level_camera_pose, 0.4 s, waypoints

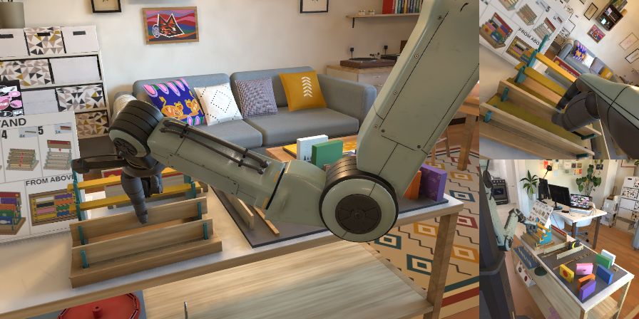R -217 370 694, -2 100 9, -25 -9 96, 0, tips 19 46 149, 22 67 150, 8 54 76, -13 52 68. Base. Camera 469, -1 35 94, 100 4 0
R446592424498600509475491596000t500500500i500500500m500500500r500500500 B500500500

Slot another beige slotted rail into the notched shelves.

R446593424498600509475491596003t500495500i499506500m500499500r500499501
